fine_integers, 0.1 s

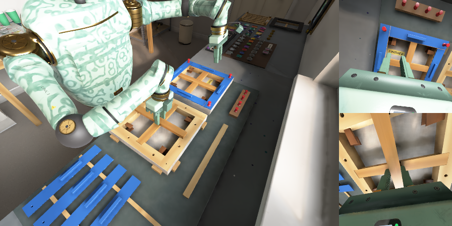R 468 -47 67, 1 -9 -100, 1 100 -9, 29. L 523 368 163, 22 0 -98, -1 -100 0, 26. Base. Camera 720 -350 562, -36 54 -76, 82 57 1
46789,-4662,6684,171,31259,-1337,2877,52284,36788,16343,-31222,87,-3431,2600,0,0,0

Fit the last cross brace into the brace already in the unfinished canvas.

46262,-4704,6027,165,31352,-1358,0,52298,36758,16333,-31220,87,-3421,2600,-7,2,-2
